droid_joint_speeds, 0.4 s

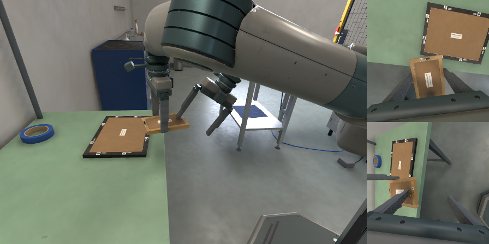R joints 96 -4 -95 100 -114 69 -24, 549 254 99, 38 37 -85, -61 -60 -53, 128. L joints 119 48 -124 95 109 -77 99, 628 356 123, 0 -1 -100, 87 -50 0, 99. Torso joints 617. Camera 194 788 460, 53 -70 -48, -78 -62 3

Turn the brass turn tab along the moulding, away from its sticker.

[-0.01, 0.10, 0.01, 0.04, 0.08, -0.14, -0.33, 0.00, 0.00, 0.00, 0.00, 0.00, 0.00, 0.00, 0.00, 0.34, 0.000]
